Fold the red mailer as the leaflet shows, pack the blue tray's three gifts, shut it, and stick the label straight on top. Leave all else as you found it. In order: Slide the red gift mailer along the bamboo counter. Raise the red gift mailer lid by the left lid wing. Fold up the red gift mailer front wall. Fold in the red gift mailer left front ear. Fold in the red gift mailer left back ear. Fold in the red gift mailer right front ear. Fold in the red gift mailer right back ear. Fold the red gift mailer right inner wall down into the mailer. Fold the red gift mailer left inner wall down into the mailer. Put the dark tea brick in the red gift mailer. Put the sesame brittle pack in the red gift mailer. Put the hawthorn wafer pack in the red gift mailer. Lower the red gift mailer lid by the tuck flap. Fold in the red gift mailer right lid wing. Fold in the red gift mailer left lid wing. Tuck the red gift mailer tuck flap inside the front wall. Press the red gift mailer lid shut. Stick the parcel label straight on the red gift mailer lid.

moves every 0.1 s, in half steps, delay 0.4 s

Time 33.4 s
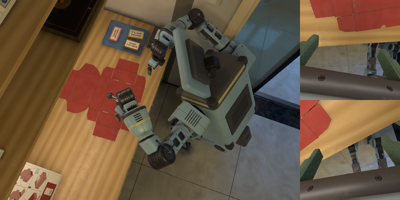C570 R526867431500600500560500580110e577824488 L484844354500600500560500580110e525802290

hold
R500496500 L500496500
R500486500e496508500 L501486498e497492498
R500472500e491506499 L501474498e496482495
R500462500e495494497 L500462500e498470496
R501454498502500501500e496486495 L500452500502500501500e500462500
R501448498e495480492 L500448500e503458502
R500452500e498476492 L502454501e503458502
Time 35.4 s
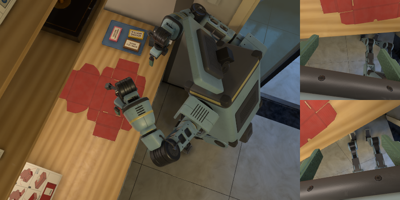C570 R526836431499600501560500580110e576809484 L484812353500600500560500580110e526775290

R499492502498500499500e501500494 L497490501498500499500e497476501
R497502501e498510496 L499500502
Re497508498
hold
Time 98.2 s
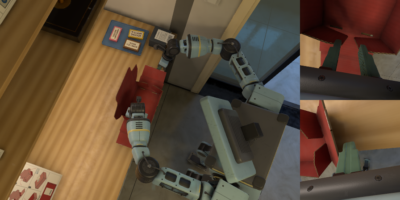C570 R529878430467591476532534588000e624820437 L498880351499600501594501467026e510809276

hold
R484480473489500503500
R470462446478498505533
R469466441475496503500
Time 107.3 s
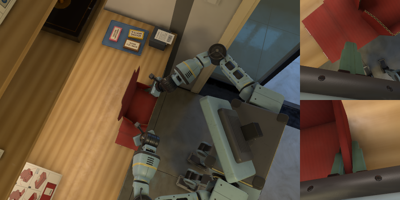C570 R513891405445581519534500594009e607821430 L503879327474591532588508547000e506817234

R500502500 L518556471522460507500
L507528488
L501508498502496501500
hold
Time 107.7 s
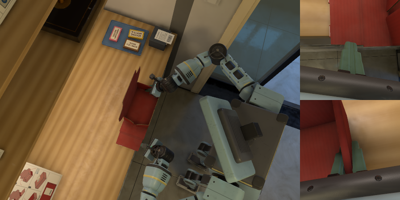C570 R514891405445582519533500594009e607821430 L508889316448578534548494587000e512835225

hold
hold
hold
hold
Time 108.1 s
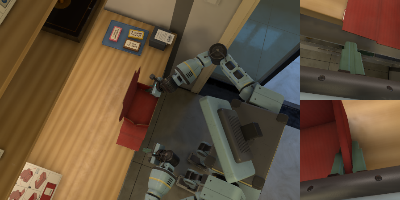C570 R514891405445582519533500594009e608821430 L511896312440573532532486594000e515844224

L499500502
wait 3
L486524503e500500500
L471544505e502504501
L467534508e502502501
L473510509503500499500e499496497
L485482509509500496500
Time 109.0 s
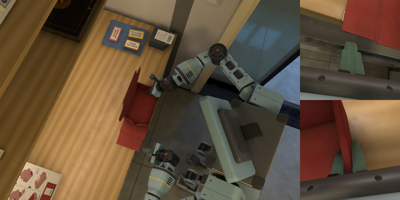C570 R514891405445582519533500594009e608821430 L511896312440574532532486594000e515844224

L496462507515500495500
L504444512521500492500
L510434522528500489500
L513428539531502488500e496480491
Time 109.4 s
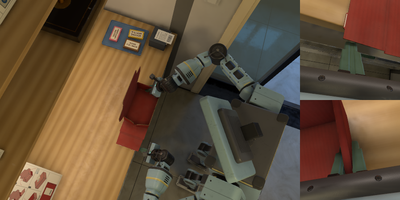C570 R514891405445582519533500594009e608821430 L504902314440573532532485593000e515844224

L518428554532502490500e490484508
L523432569527500491500
L525442574518502490533
L505460560505512480500
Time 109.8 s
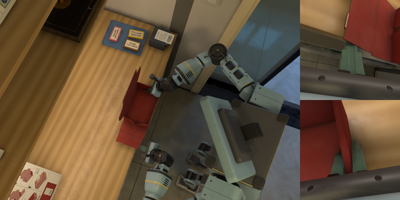C570 R514891405446582519534500594009e607821430 L505891317444571543531469590000e515840219

L487474539493522465500
L474486531488526459540
L466498536486528458539
L462506542487528457500e490498546
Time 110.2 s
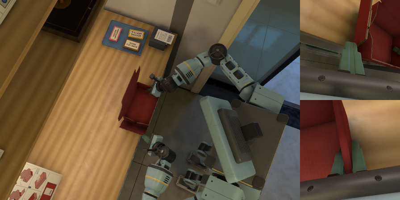C570 R514891405446582519534500594009e607821430 L509876330450565557528450582000e513839226

L466512552489528458500e496526568
L474522557489526460500e497526588
L483522558493520470500e499516589
L498520548495510485500e501508567
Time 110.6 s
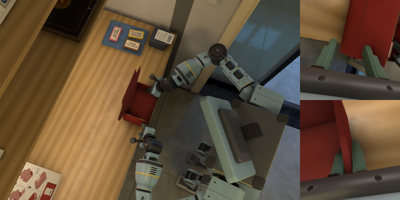C570 R514891405446582519534500594009e607821430 L505874338482580558528448581056e509829230

L506522532490500501500
L506526518483496513497
L501528510477494521491
L495528504478490528500
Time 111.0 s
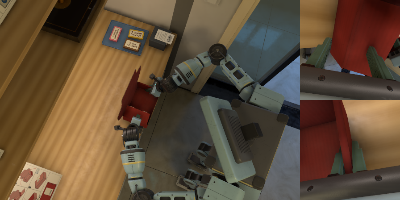C570 R514891405446582520535500594009e607821430 L499877350516584552528445579066e508834247

L491528499478488536491
L489526495477490540500
L487524494477490545496
L487526499479492546500
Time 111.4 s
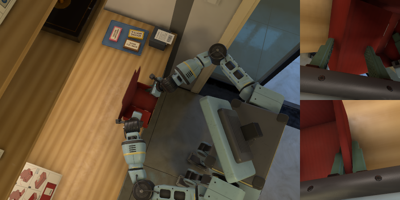C570 R514891405446582519534500594009e607821430 L499882355510590543530456585057e508832256

L488522500483494543496
L490516501488496538500e508492536
L490510501494498532493
L490510496501500529500
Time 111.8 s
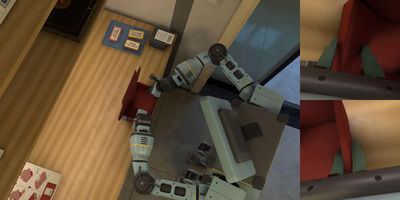C570 R514891405446582519534500594009e607821430 L498887354480594527532481593045e508829263

L492514495503500521494
L494512494
L496508495501500503470
L495504492
